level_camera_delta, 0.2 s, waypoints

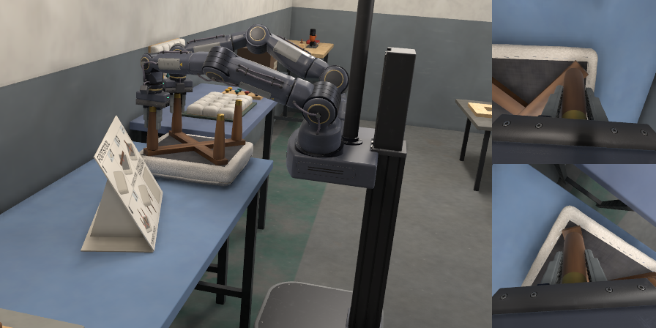R -242 548 2239, 0 100 1, 92 0 39, 34. L -301 551 1995, 0 100 0, -96 0 29, 34. Base. Camera 734, 2 32 95, 100 -6 0

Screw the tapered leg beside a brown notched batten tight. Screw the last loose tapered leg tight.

R499501498499557501484 L500501501500557500485 B500500500
